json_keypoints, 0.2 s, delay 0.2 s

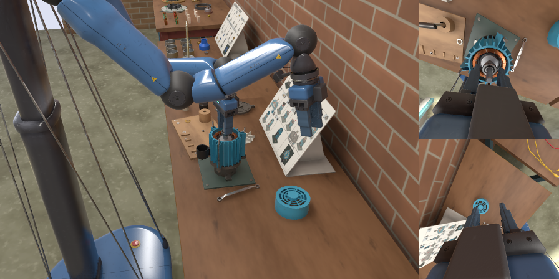R 652 -334 383, 17 -19 -97, -74 -67 0, 46. L 486 4 196, 0 0 -100, 26 -96 0, 40. Base. Camera 284 -1138 906, 11 83 -55, 99 -14 -2
{"right": {"points": [631.6, -310.2, 498.4, 676.6, -311.2, 382.4, 627.4, -355.9, 382.6]}, "left": {"points": [485.8, 4.0, 315.6, 493.9, -24.7, 195.5, 478.1, 33.3, 195.6]}, "base": [0.0, 0.0, 0.000]}

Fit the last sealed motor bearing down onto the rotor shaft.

{"right": {"points": [631.6, -310.1, 498.2, 676.7, -311.2, 382.1, 627.4, -355.8, 382.4]}, "left": {"points": [485.9, 4.1, 318.4, 490.8, -13.4, 198.4, 481.1, 22.4, 198.5]}, "base": [0.1, 0.0, 0.000]}
